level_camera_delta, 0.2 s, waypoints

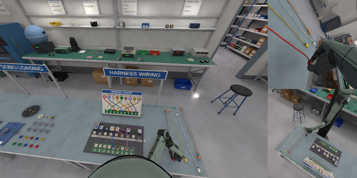R 333 942 192, -6 90 -43, 98 -4 -20, 2, tips 20 42 148, 21 71 151, 8 54 76, -14 52 67. Base. Head -6 42. Camera 1810, 0 67 74, 100 0 0

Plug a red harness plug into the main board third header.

R498440500540507513498t502518494i503482494m500500500r500500500 B500500499 E495500
